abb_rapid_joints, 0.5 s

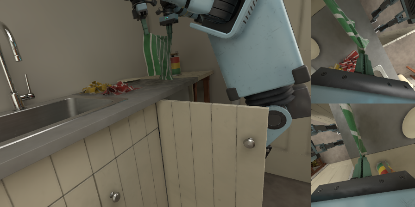R joints 129 36 -83 103 111 -103 -17, 434 -152 1190, 1 2 -100, 100 -4 1, 3. L joints 135 27 -92 92 122 -97 -68, 440 91 1202, -10 -9 -99, -70 71 1, 2. Torso joints 468. Base. Camera -90 838 1064, 56 -79 -26, -83 -55 -12
T_ROB_R: MoveAbsJ [129.4,36.4,-83.1,103.3,111.0,-103.0,-17.1], vmax, fine, tool0;
T_ROB_R: g_MoveTo 2.6;
T_ROB_L: MoveAbsJ [135.3,26.9,-91.7,92.1,121.9,-96.9,-67.6], vmax, fine, tool0;
T_ROB_L: g_MoveTo 2.4;
Set_torso [467.5];
Set_base [0.0,0.0,0.0];

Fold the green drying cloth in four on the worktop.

T_ROB_R: MoveAbsJ [130.6,38.1,-84.0,109.1,112.9,-101.7,-13.3], vmax, fine, tool0;
T_ROB_R: g_MoveTo 0.0;
T_ROB_L: MoveAbsJ [139.1,29.4,-94.8,100.3,123.2,-91.4,-44.8], vmax, fine, tool0;
T_ROB_L: g_MoveTo 0.0;
Set_base [-0.1,0.0,0.0];
